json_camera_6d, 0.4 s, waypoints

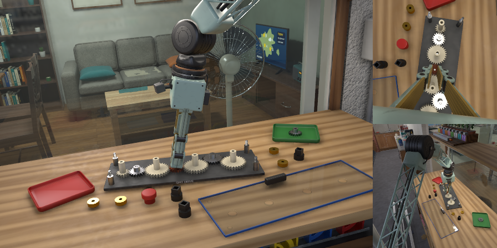R -26 96 984, -13 93 35, -7 -36 93, 16. Base. Camera 495, -7 -93 -36
{"arm": {"position": [-0.026, 0.096, 0.984], "rotation": [-0.988, -0.100, -0.114, -0.071, -0.358, 0.931], "gripper": 0.016}, "base": [0.000, 0.000, 0.000]}

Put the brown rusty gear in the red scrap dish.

{"arm": {"position": [-0.030, 0.064, 0.972], "rotation": [-0.988, -0.101, -0.114, -0.071, -0.358, 0.931], "gripper": 0.000}, "base": [0.000, 0.000, 0.000]}
